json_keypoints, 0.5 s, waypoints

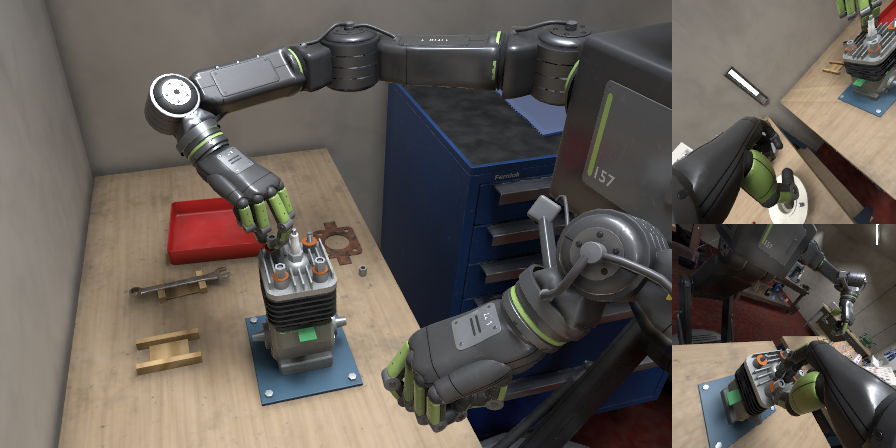R 495 -231 204, -12 19 -98, -53 82 22, 16, tips 15 31 125, 24 62 125, 7 62 125, -10 40 66, -22 39 60. L 435 136 233, 0 0 -100, -92 39 0, 18, tips 17 -23 106, 17 -70 108, 6 -44 74, -10 -40 66, -21 -39 60. Base. Camera 666 440 706, -31 -76 -57, -93 38 0
{"right": {"points": [509.5, -253.0, 321.5, 504.9, -245.5, 200.4, 485.7, -215.8, 208.4], "thumb": [14.9, 31.0, 124.8], "index": [23.8, 62.4, 125.3], "middle": [6.5, 62.1, 125.0], "ring": [-10.0, 40.4, 66.1], "little": [-21.5, 38.9, 59.7]}, "left": {"points": [434.6, 135.3, 353.0, 417.3, 143.0, 233.0, 452.6, 128.1, 233.1], "thumb": [17.0, -23.5, 106.4], "index": [17.3, -69.7, 107.5], "middle": [6.5, -43.8, 74.1], "ring": [-9.7, -40.3, 65.9], "little": [-21.0, -39.3, 59.7]}, "base": [0.0, 0.0, 0.000]}

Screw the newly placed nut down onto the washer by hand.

{"right": {"points": [508.6, -252.9, 320.9, 501.0, -240.4, 201.2, 488.5, -220.2, 206.6], "thumb": [15.0, 35.4, 124.5], "index": [23.9, 55.4, 125.4], "middle": [6.6, 55.5, 125.0], "ring": [-10.0, 39.9, 65.5], "little": [-21.4, 39.6, 59.4]}, "left": {"points": [434.3, 135.1, 353.1, 417.1, 142.7, 233.1, 452.5, 127.8, 233.2], "thumb": [17.2, -22.9, 106.5], "index": [17.3, -69.8, 107.5], "middle": [6.5, -43.9, 73.6], "ring": [-9.7, -40.4, 65.8], "little": [-20.7, -39.3, 59.7]}, "base": [0.0, -0.1, 0.000]}
